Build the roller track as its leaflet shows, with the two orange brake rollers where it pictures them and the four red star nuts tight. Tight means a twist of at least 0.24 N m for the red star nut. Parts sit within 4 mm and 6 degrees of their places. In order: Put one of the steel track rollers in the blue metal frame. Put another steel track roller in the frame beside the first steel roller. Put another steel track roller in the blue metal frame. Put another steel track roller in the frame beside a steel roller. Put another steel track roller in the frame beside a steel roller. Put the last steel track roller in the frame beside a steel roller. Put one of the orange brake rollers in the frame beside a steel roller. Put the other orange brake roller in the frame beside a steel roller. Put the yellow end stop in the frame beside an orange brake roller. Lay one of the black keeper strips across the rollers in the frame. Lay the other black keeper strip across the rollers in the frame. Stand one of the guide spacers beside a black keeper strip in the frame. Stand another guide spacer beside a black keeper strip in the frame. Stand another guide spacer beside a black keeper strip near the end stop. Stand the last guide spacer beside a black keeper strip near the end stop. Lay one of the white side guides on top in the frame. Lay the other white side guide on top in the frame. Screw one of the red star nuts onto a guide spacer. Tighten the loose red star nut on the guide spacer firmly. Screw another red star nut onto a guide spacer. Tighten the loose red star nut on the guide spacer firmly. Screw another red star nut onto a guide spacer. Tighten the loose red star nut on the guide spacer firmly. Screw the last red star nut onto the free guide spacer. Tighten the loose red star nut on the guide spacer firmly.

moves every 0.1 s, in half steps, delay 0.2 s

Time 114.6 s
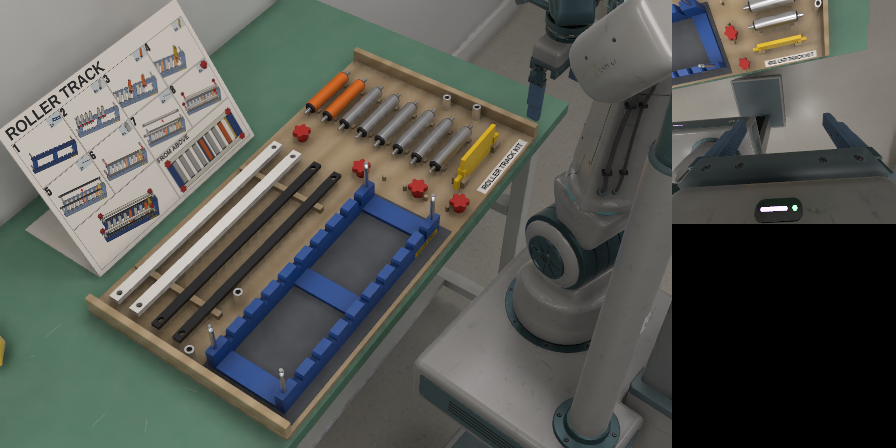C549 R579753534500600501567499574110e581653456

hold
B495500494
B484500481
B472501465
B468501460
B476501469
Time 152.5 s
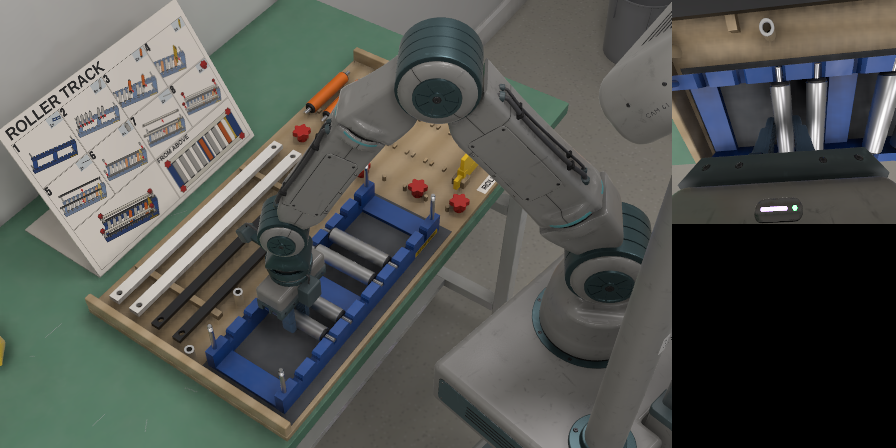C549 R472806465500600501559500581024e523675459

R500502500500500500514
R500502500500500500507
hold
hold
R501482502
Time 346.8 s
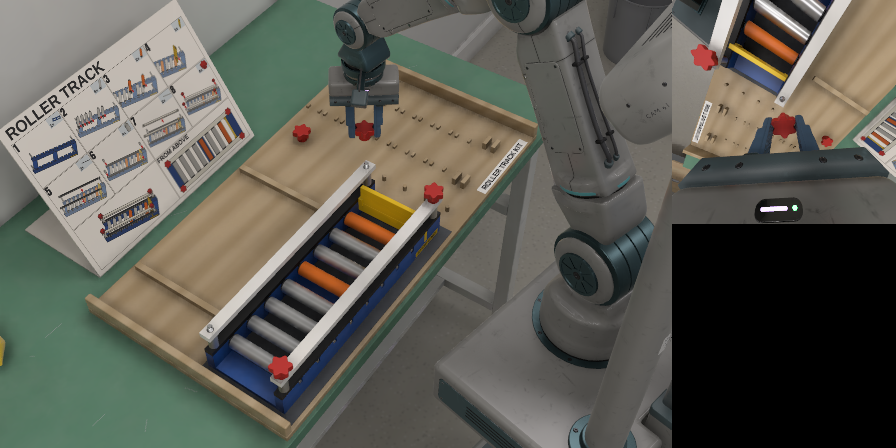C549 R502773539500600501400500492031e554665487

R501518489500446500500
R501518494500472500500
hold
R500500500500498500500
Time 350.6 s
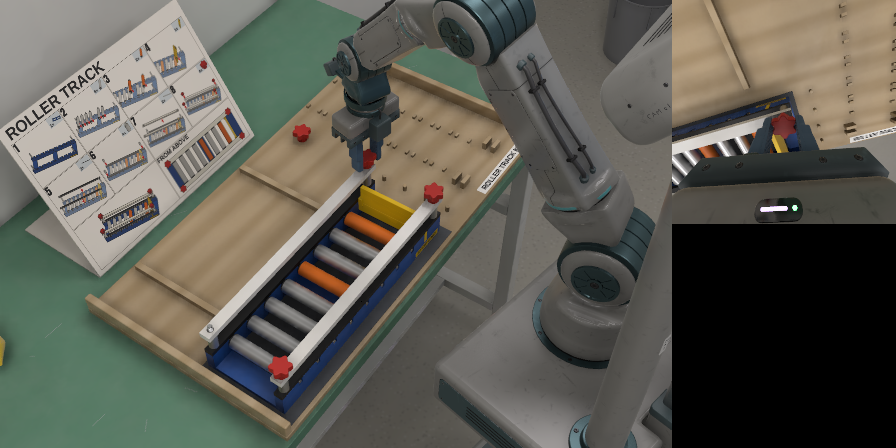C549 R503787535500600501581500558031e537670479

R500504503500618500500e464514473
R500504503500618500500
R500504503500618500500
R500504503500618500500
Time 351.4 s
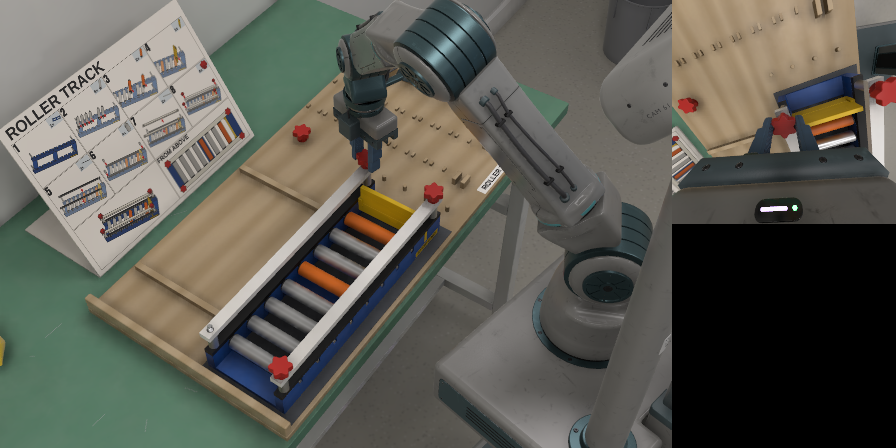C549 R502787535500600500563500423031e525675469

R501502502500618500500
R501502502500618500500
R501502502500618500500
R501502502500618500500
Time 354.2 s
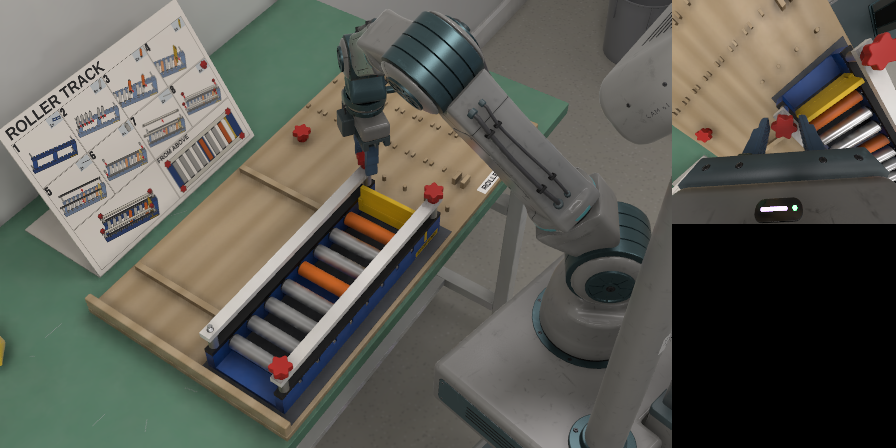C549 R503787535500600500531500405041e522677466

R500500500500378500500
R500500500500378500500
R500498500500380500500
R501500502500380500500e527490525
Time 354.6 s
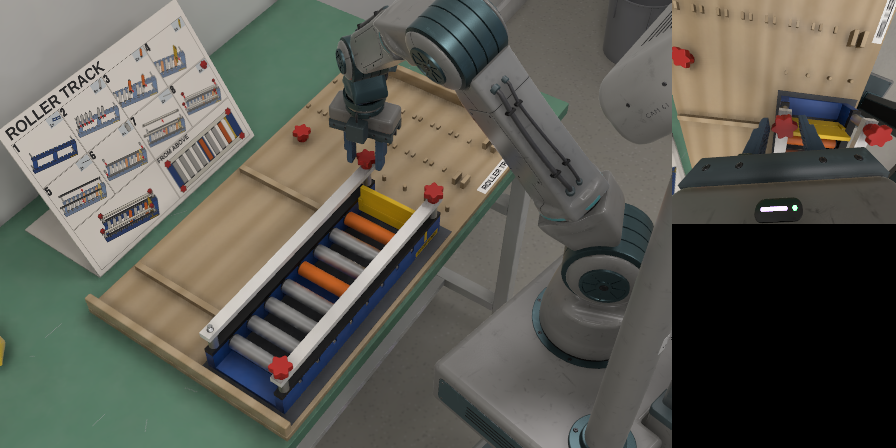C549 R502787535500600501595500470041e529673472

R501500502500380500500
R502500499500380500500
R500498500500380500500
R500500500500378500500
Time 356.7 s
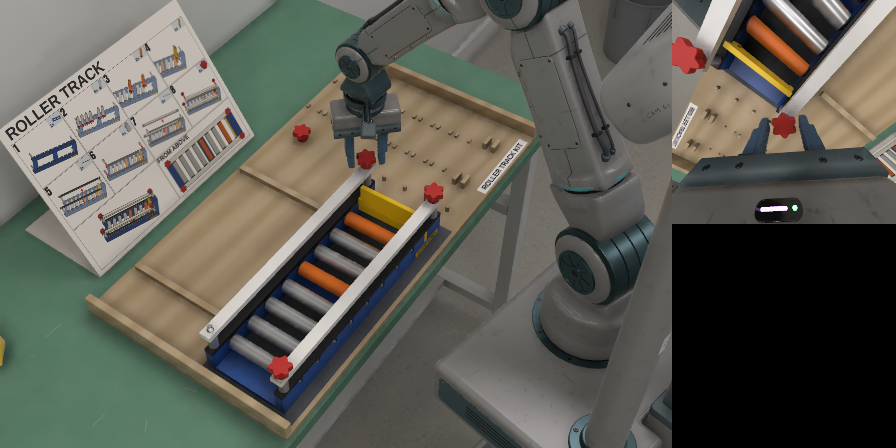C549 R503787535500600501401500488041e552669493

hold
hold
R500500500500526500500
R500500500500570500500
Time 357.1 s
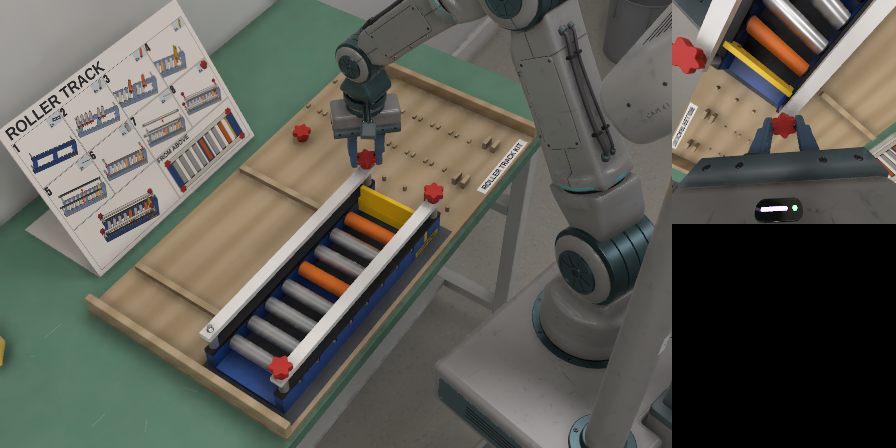C549 R503787535500600501401500487031e552669493

R500500500500606500500
R500500500500620500500
R500500500500620500500
R500500500500620500500
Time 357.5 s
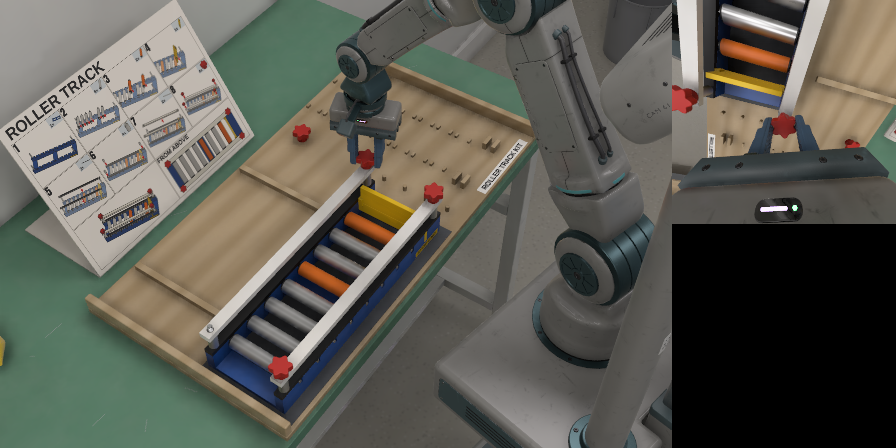C549 R503787535500600501407500537031e550669491

R500500500500622500500e471500472
R500500500500622500500
R498500501500622500500
R498500501500620500500
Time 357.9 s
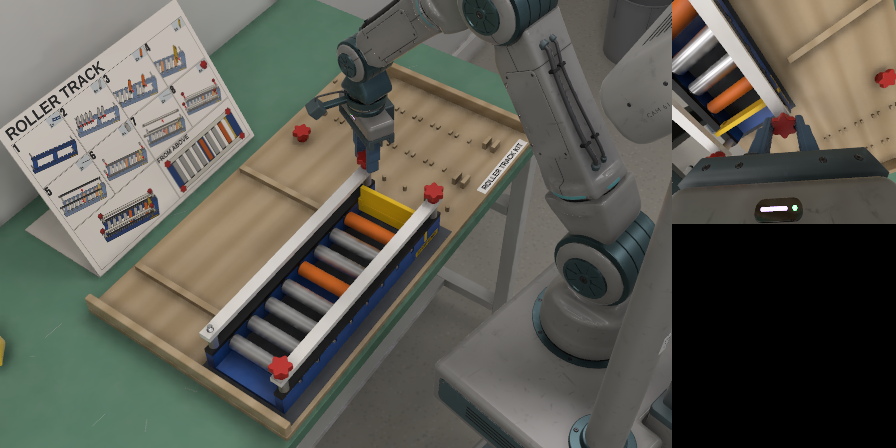C549 R503787535500600501466499594031e545669486

R498500501500620500500
R498500501500620500500
R498500501500622500500
R498500501500622500500
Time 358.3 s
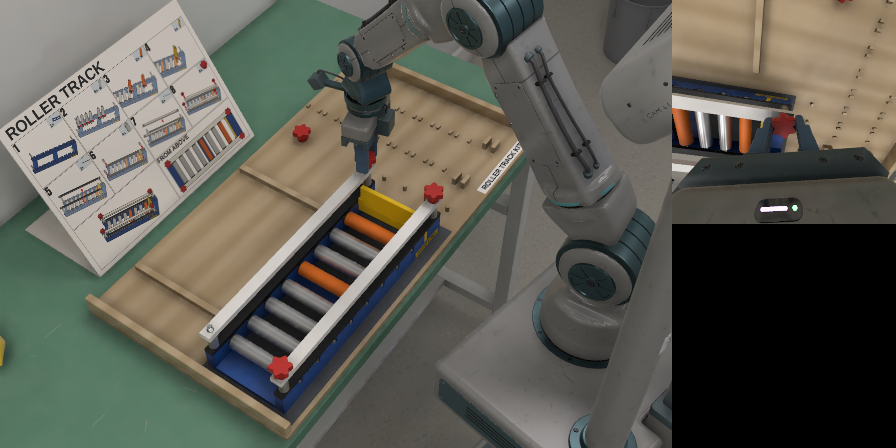C549 R503787535500600501546500589031e540669481

R498500501500622500500
R500500503500620500500e468512472
R500500503500620500500
R500500503500622500500
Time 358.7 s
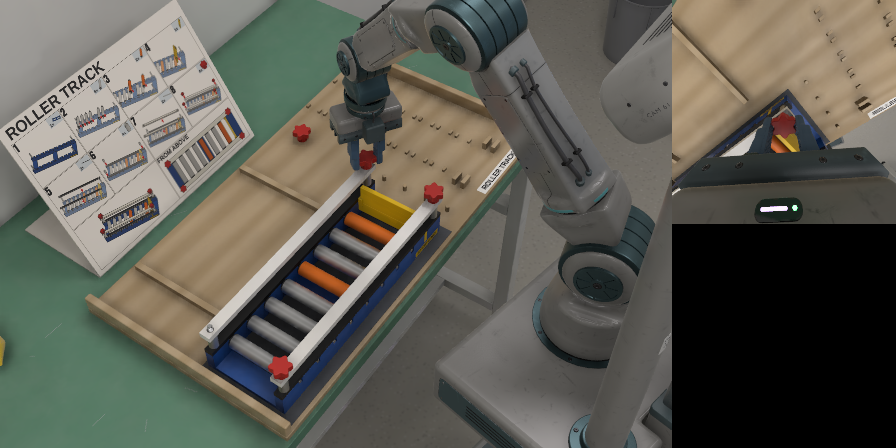C549 R503787535500600501597500524031e535670477

R500500503500622500500
R500500503500622500500
R501500502500620500500
R501500502500620500500e461524469
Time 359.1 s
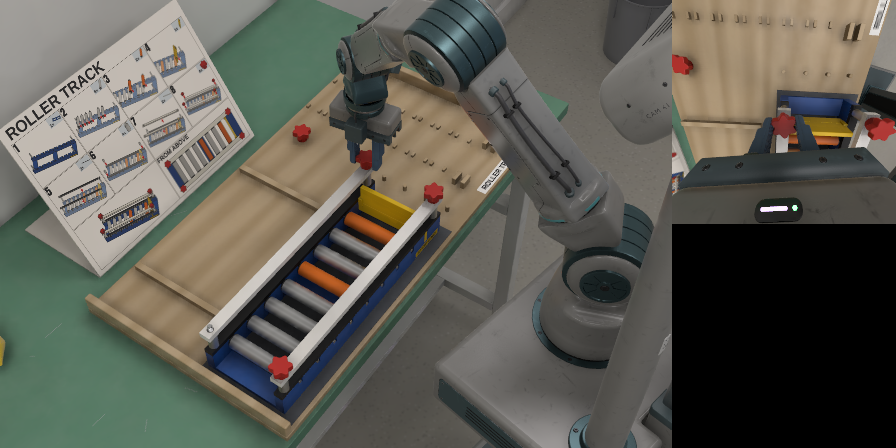C549 R502787535500600501583501444031e528673471

R501500502500622500500
R501500502500622500500
R501500502500622500500
R501500502500620500500
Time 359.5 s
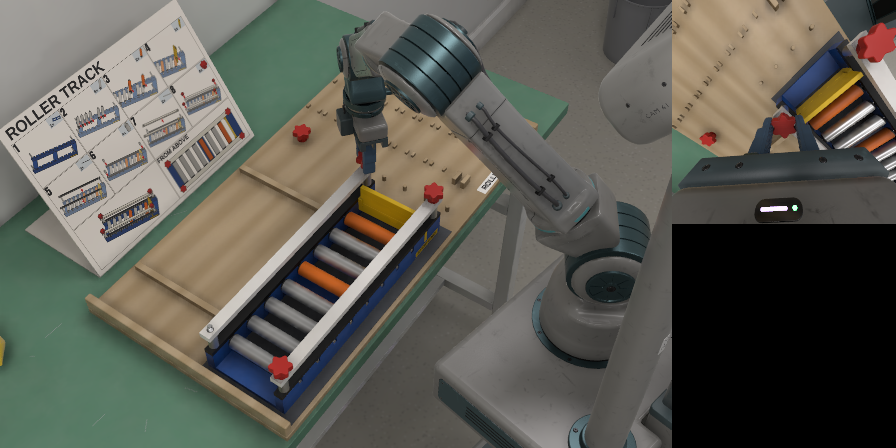C549 R502787535500600501514501401031e521678465

R503500500500620500500
R503500500500620500500e461538472
R502500499500622500500
R502500499500622500500
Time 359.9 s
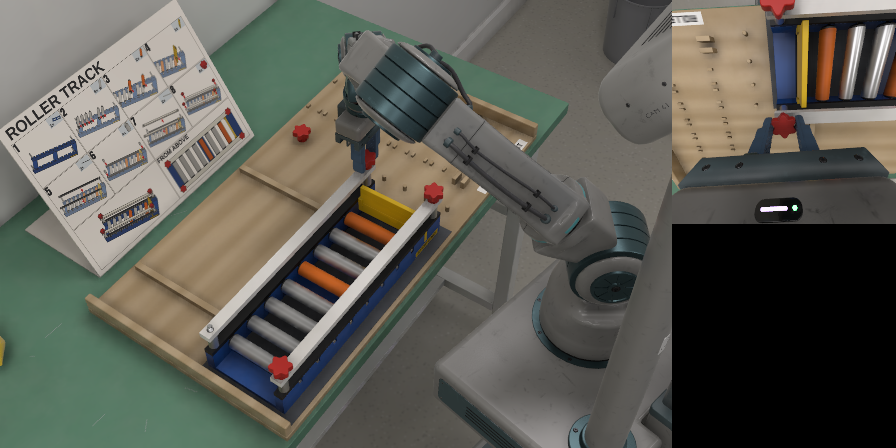C549 R502787535500600500436500423031e514683460

R502500499500596500500
R500500500500552500500
hold
hold
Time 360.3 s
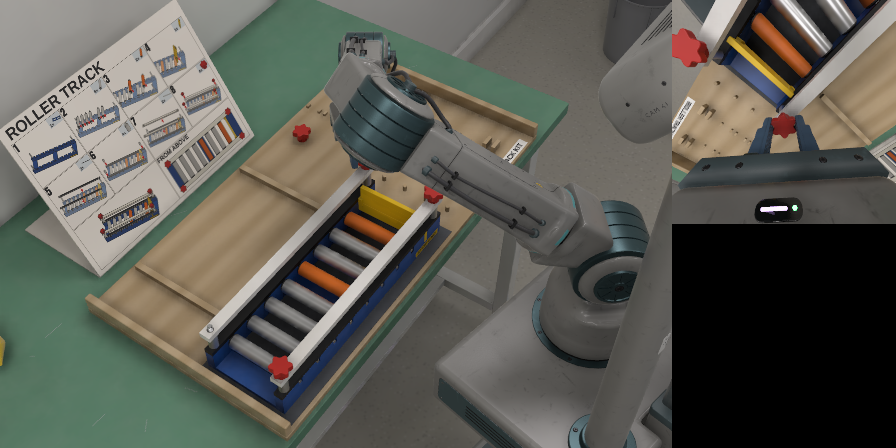C549 R502787535500600500401500485031e507691455

hold
R500500500500500500515
R500500500500500500510
hold
hold
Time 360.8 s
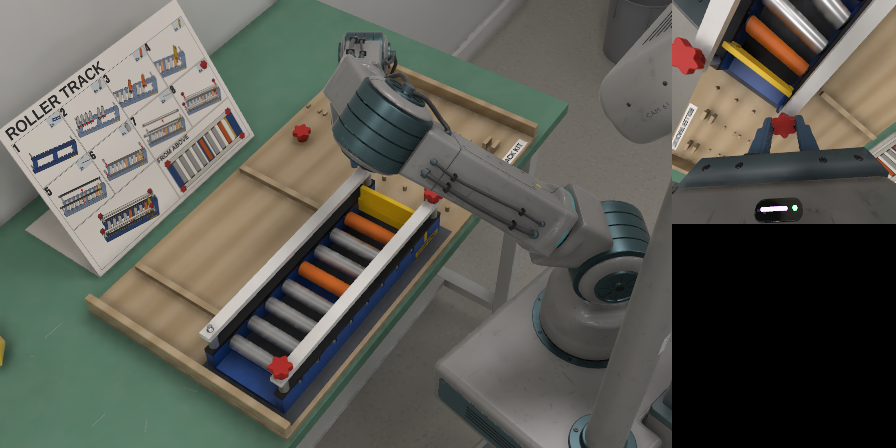C549 R503787535500600500401500488031e506691455

R502500499500474500500
R502500499500430500500
R500500500500394500500e528468519
R501498502500380500500
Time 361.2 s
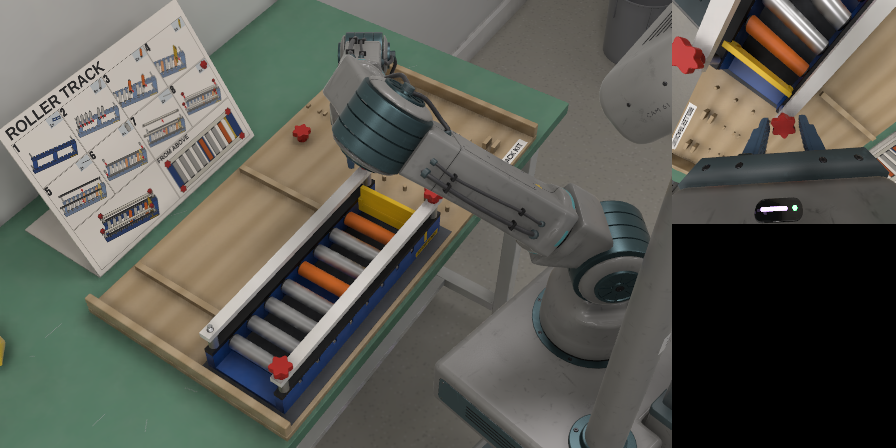C549 R502787535500600501402500483041e507691455

R500498500500380500500
R500498500500380500500
R500500500500378500500
R500500500500378500500
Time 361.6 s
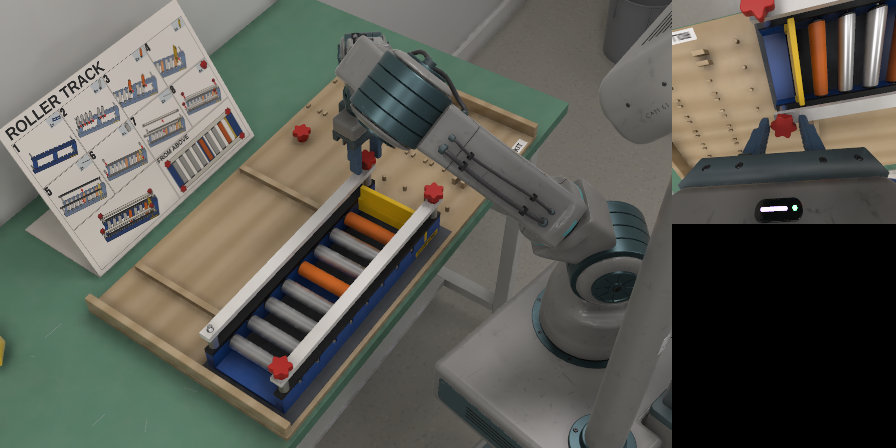C549 R502787535500600501441500419041e513684459

R500500500498380501500e534474527
R501498502498380501500
R500500500500378500500
R500500500500378500500
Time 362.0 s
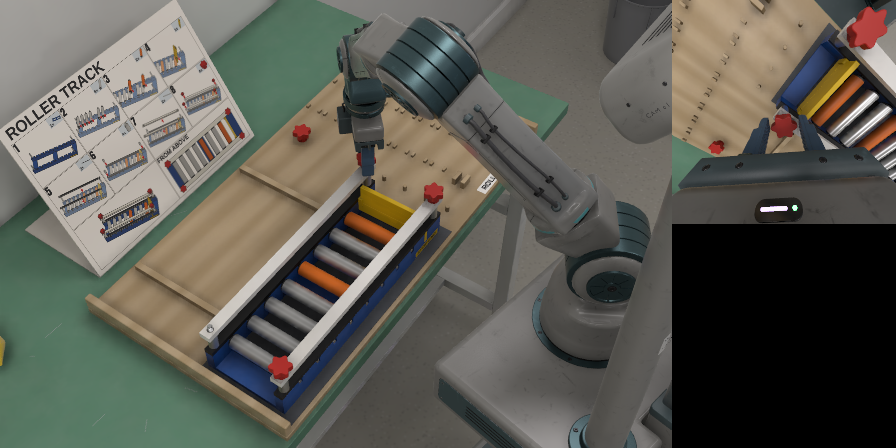C549 R502787535500600501521501402041e521678465

R502500499500380500500
R500500500500380500500
R500498500500380500500
R500500500500378500500
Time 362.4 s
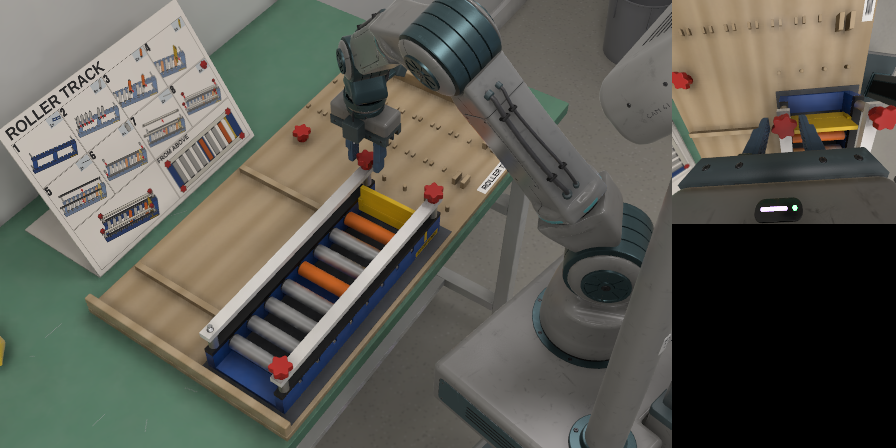C549 R503787535500600500587500450041e528674471

R501500502500378500500
R500500500500380500500e524492522
R500498500500380500500
R500500500500380500500
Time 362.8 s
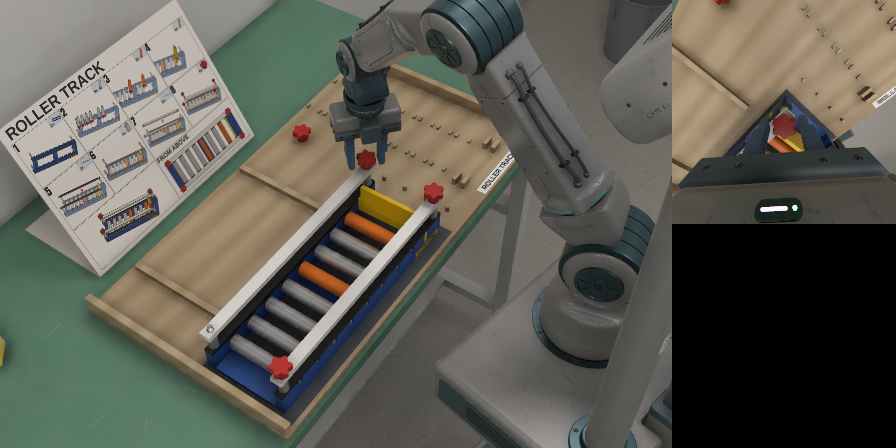C549 R502787535500600501598500521041e534671477

R501500502500380500500
R500500500500380500500
R499498498500378500500
R500500500500378500500
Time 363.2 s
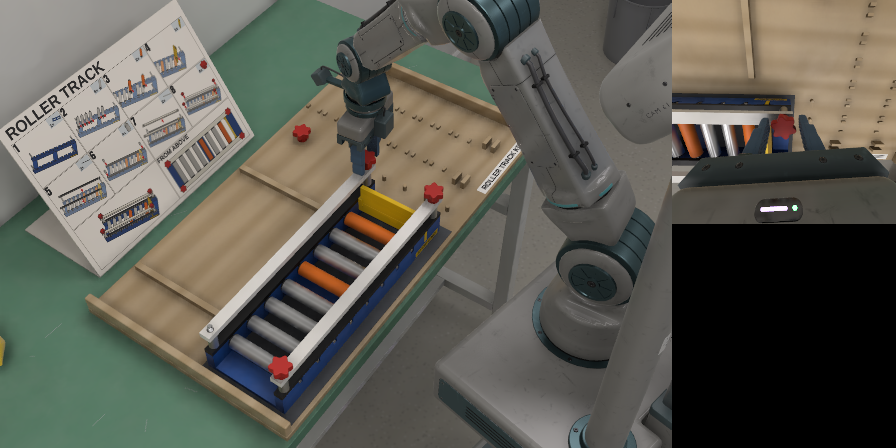C549 R503787535500600501541499591041e540669481

R501500502500378500500
R500500500500380500500e519500518
R500500500500380500500
R500500500500380500500
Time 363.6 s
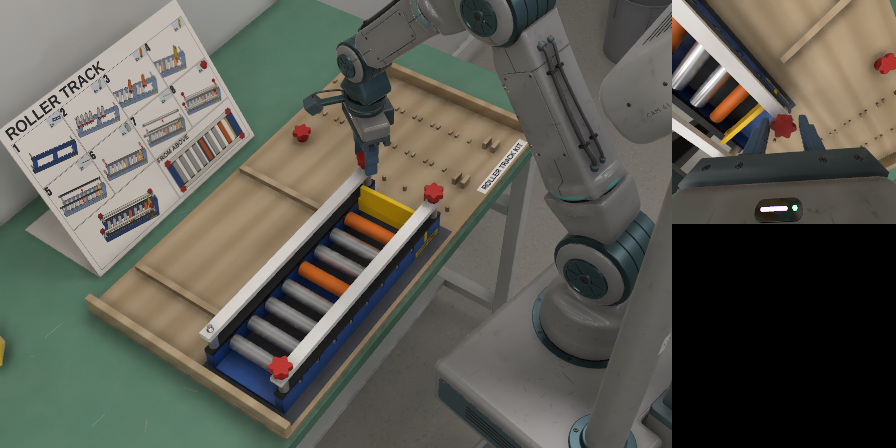C549 R503787535500600501459499591041e545669486

R503500500500380500500
R502500499500378500500
R499500498500404500500
R500500500500448500500
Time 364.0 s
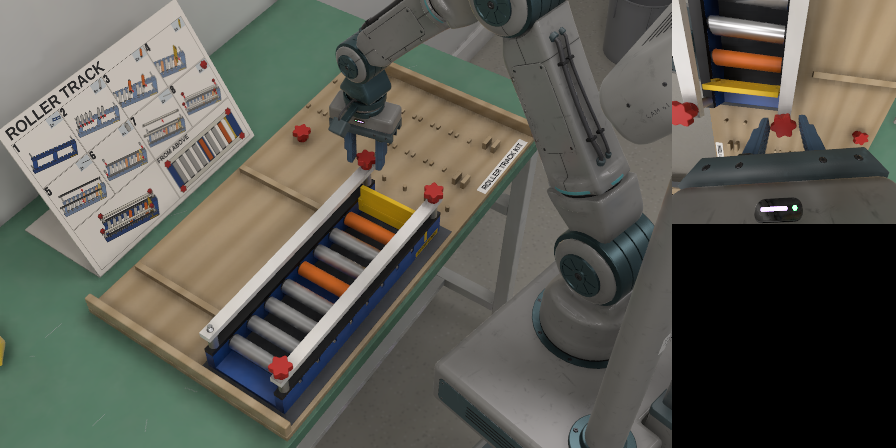C549 R503787535500600501405499531041e549669490

R500500500
hold
hold
R500500500500502500460
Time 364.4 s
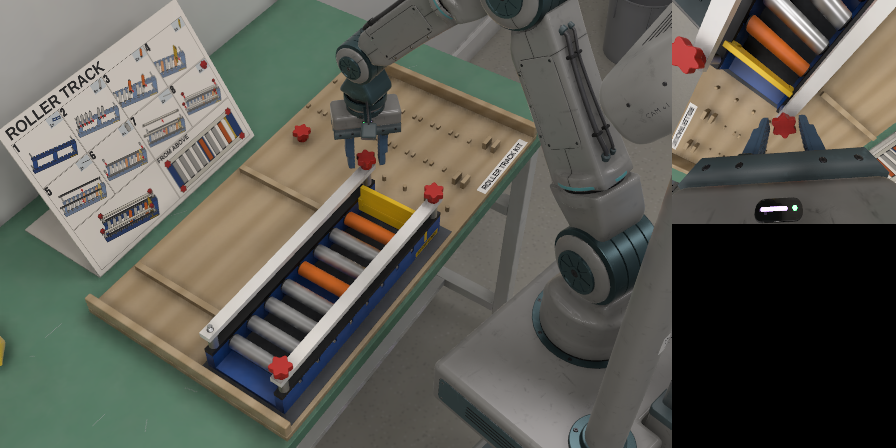C549 R503787535500600501401500487041e552669493

hold
R500500500500500500500
hold
R500500500500508500500
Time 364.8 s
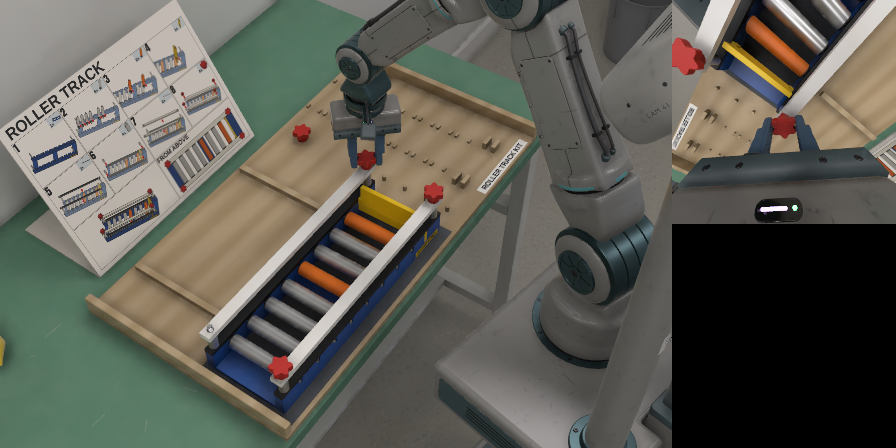C549 R503787535500600501401500488032e552669493

R500500500500546500500
R500500500500590500500
R500500500500616500500
R500500500500620500500
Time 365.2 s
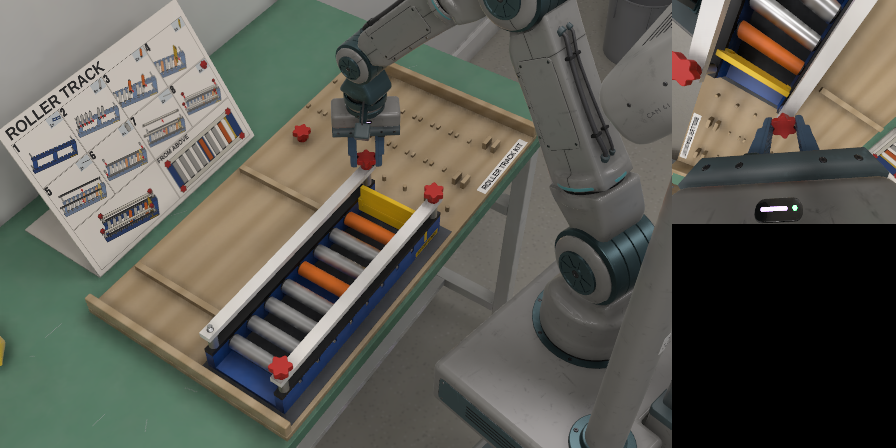C549 R503787535500600501400500507031e551669492

R500500500500620500500e472500474
R500500500500620500500
R500500500500622500500
R500500500500622500500
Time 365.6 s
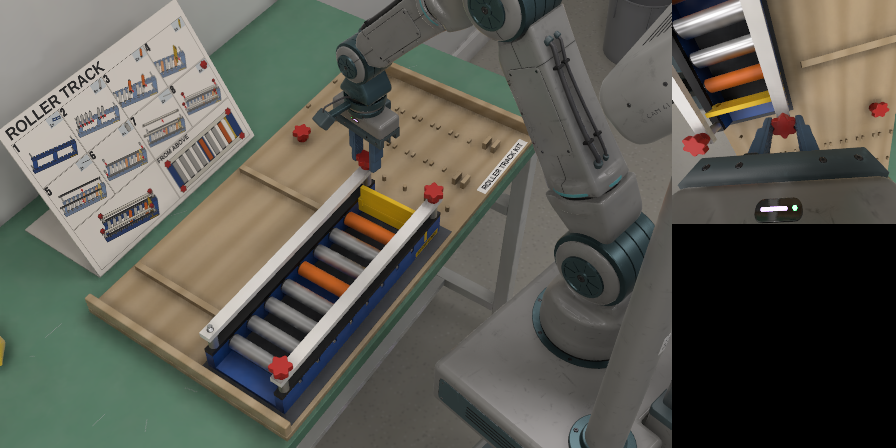C549 R503787535500600501430499572031e547669488

R500500500500622500500
R498500501500620500500
R498500501500620500500
R498500501500620500500e469506473
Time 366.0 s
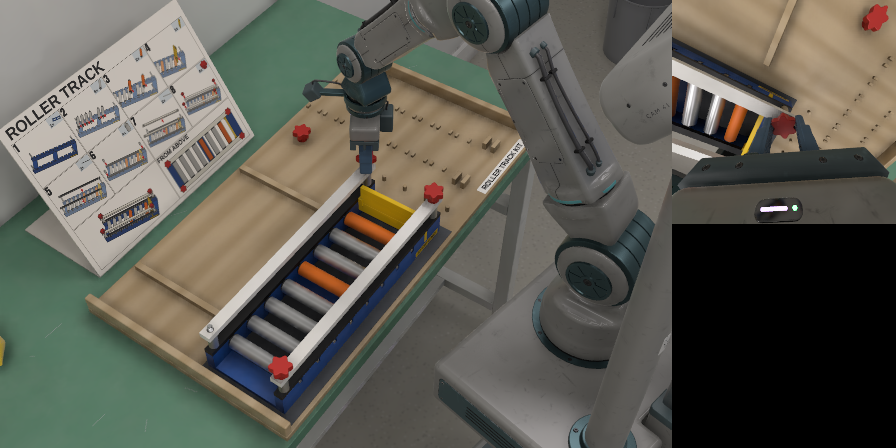C549 R503787535500600501517499598031e542669483

R498500501500622500500
R498500501500622500500
R498500501500622500500
R498500501500620500500
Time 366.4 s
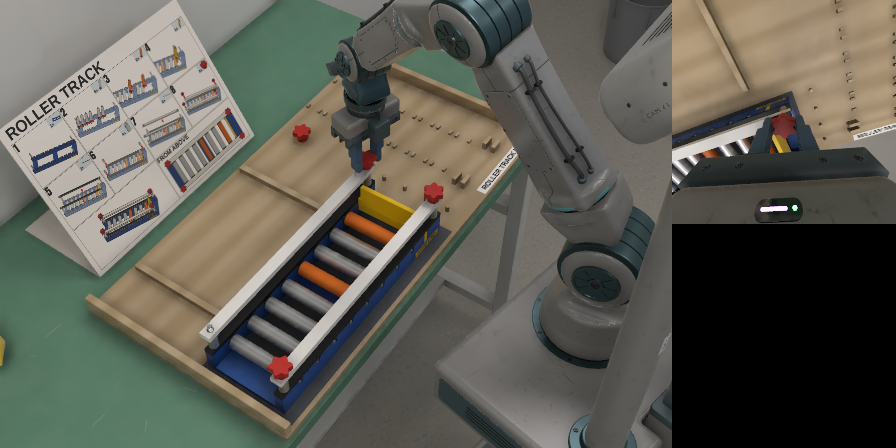C549 R503787535500600501585500553031e536670478

R500500503500620500500
R501500502500622500500e464516470
R501500502500622500500
R501500502500622500500
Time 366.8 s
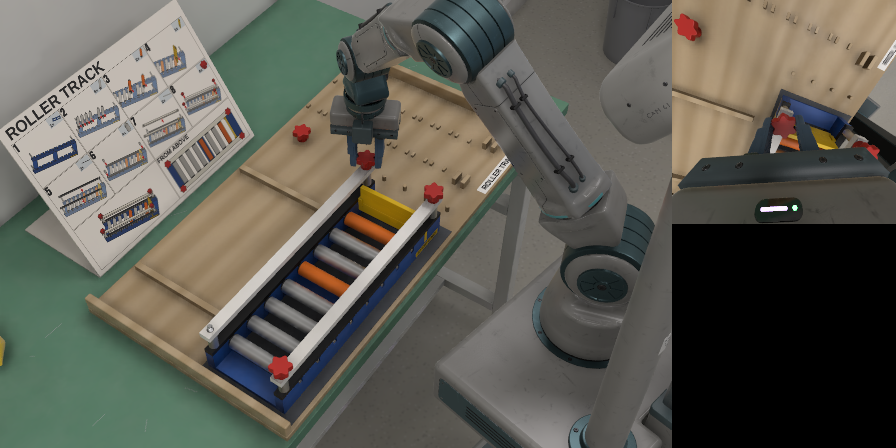C549 R503787535500600501596500473031e531672474

R500500500500620500500
R500500500500620500500
R500500500500622500500
R501500502500622500500
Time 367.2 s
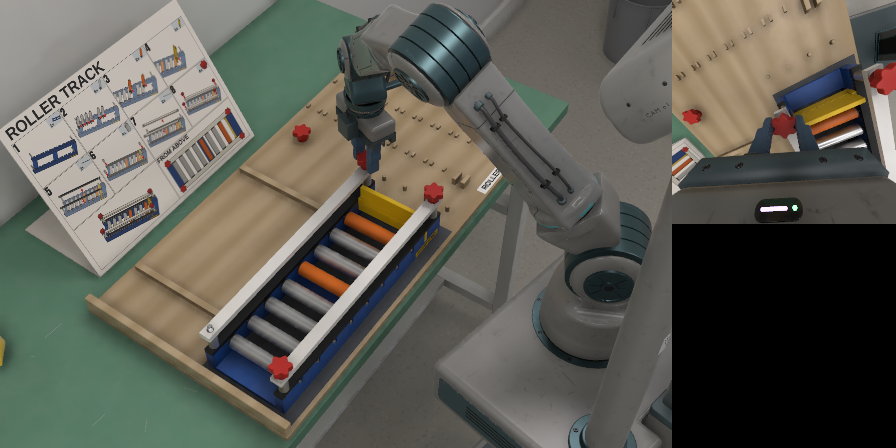C549 R502787535500600501544501410031e524676468

R501500502500622500500e458536469
R501500502500620500500
R500500500500620500500
R500500500499622498500
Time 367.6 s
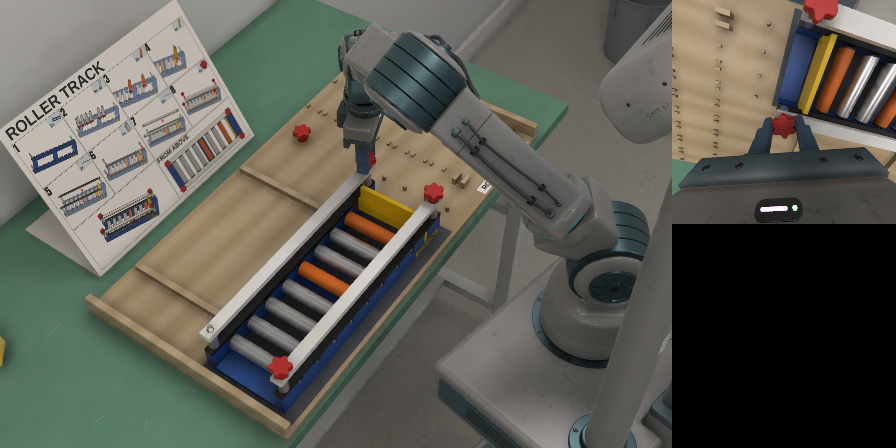C549 R502787535499600501463500407031e516681462

R500500500500622500500
R500500500500614500500
R500500500500574500500
hold
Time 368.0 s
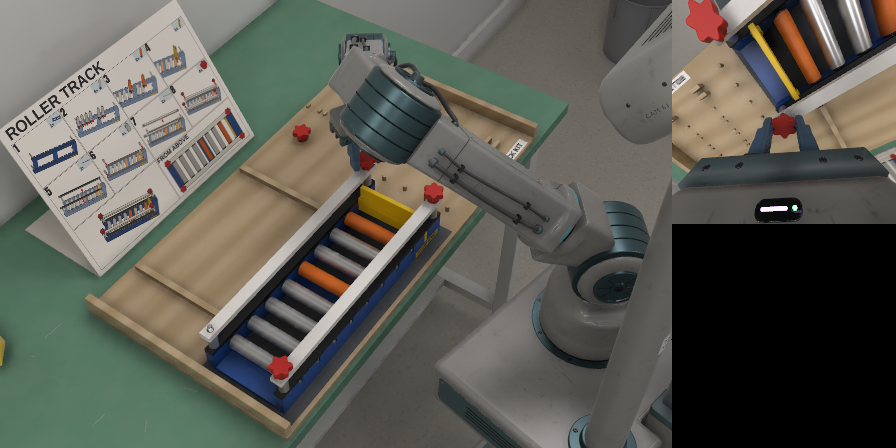C549 R502788535500600501406500465031e509689456

hold
R500500500500500500500
hold
R500500500500500500514
R500500500500500500510
hold
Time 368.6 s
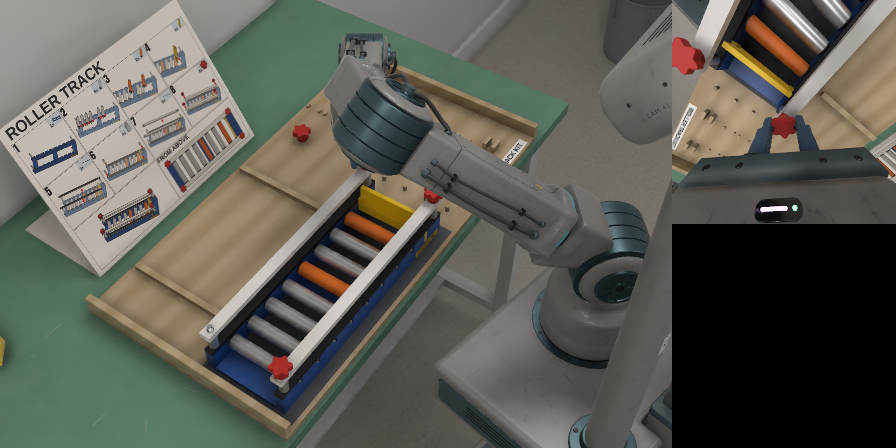C549 R503788535500600501401500487031e507691455

hold
R500500500500476500500e502498503
R500500500500430500500
R500500500500394500500
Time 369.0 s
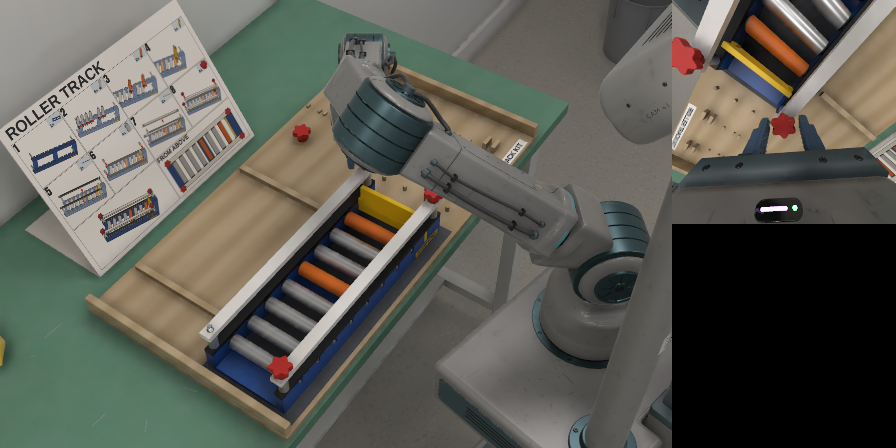C549 R502788535500600501401500487041e507691455

R501498502500380500500
R501498502500380500500
R500500500500380500500
R502500499500380500500e534470527
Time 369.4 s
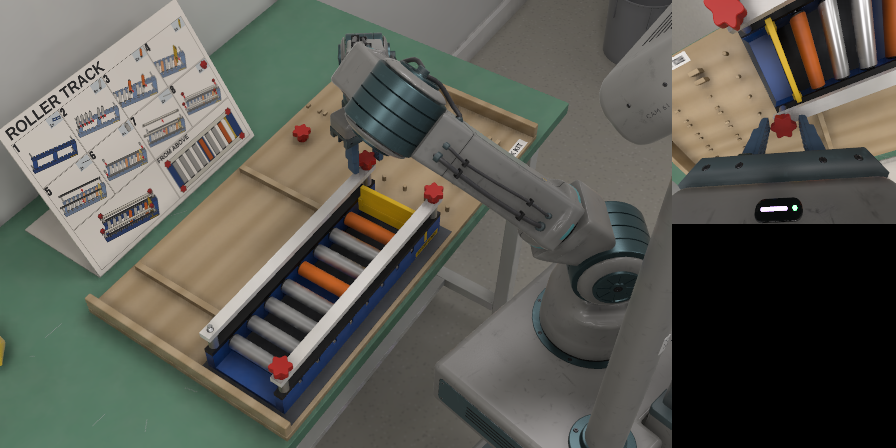C549 R502788535500600501426500433041e511686458

R502500499500378500500
R500500500500378500500
R500498500500378500500
R501498502500380500500
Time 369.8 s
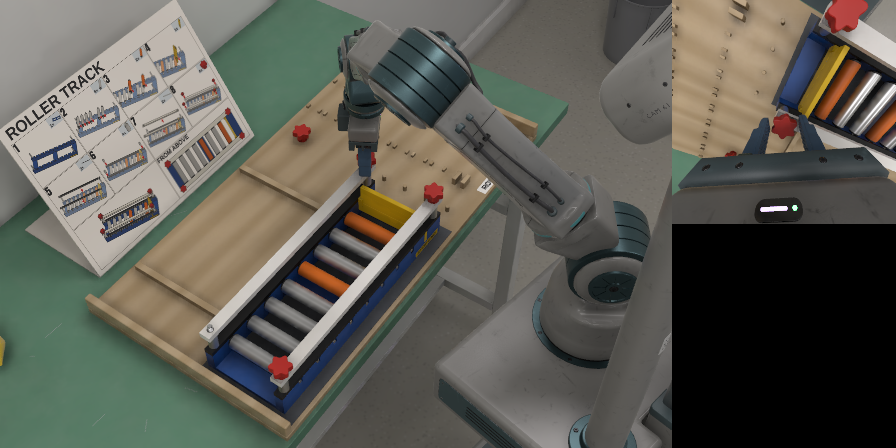C549 R503788535500600501500501400041e518679464

R500498500498380501500
R500500500500380500500
R500500500500378500500e527486525
R500500500500378500500
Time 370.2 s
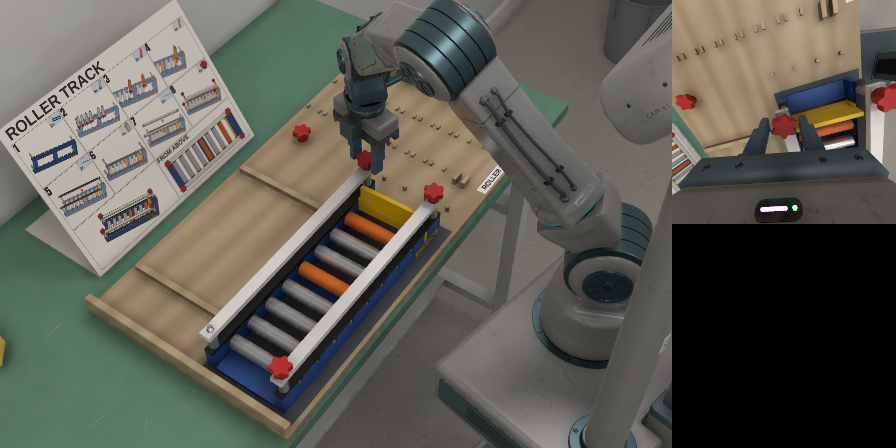C549 R503788535500600501574501433041e526674470

R500500500500380500500
R501500502500380500500
R500500500500380500500
R500500500500380500500
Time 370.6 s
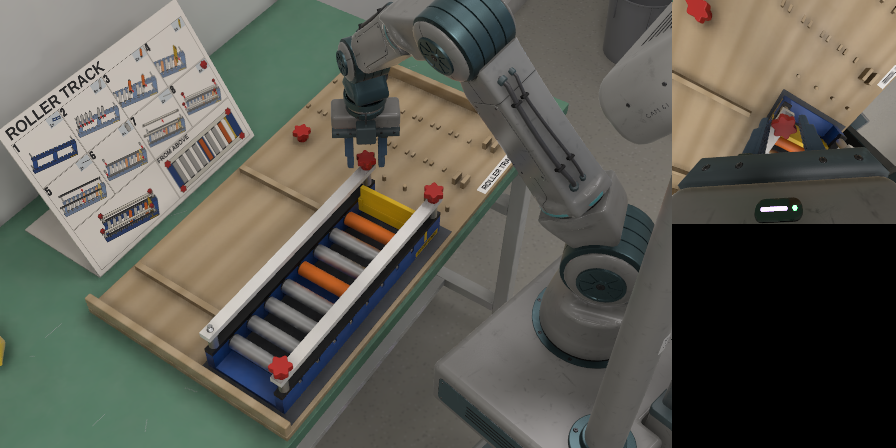C549 R502788535499600501599500511041e532672475

R500500500500380500500
R502500499500378500500
R500498500500378500500
R500498500500380500500e520498520
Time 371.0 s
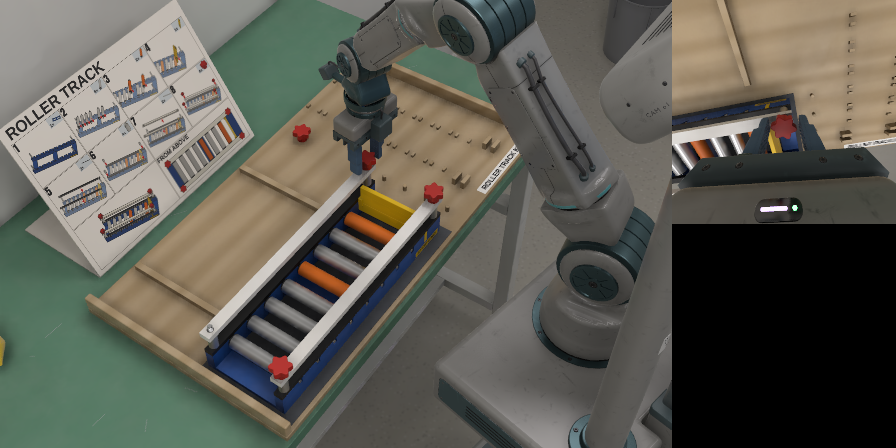C549 R503788535500600501559500581041e538670480

R500500500500380500500
R500500500500378500500
R500500500500378500500
R501500502500380500500
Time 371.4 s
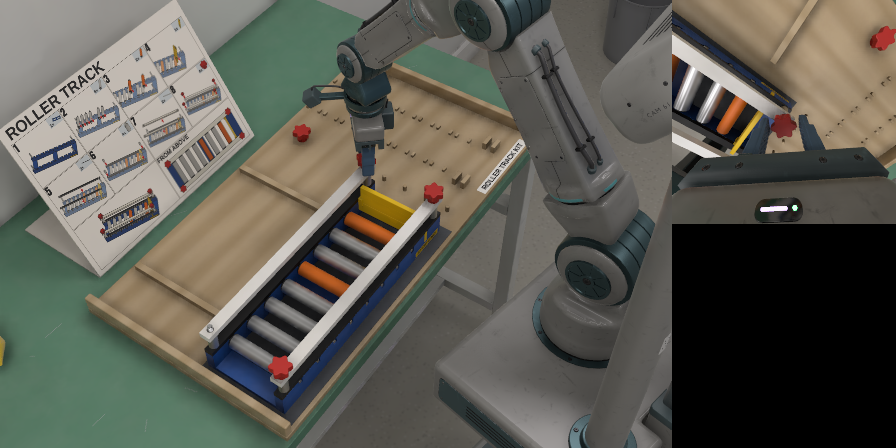C549 R502788535500600501479499598041e543669485

R500500500500380500500
R500500500500380500500
R500500500500378500500
R500500500500404500500
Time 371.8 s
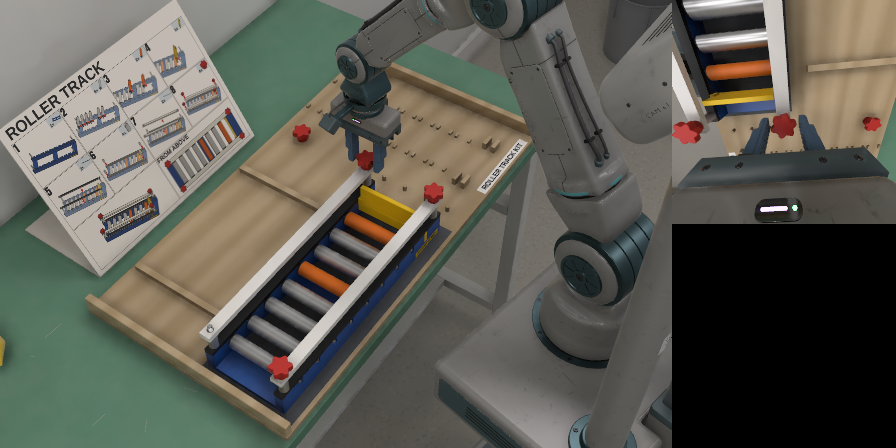C549 R503788535500600501413500550041e548669490

R500500500500448500500e506500505
hold
hold
hold
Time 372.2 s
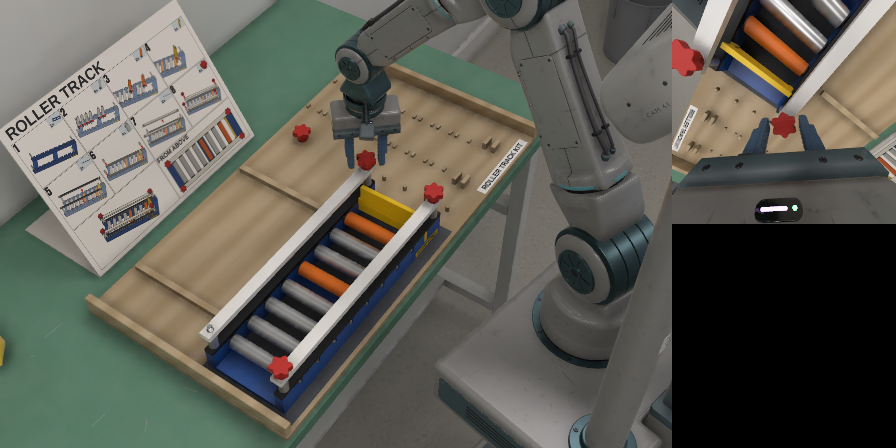C549 R503788535500600501401500488041e552669493

hold
hold
R500500500500500500460
hold
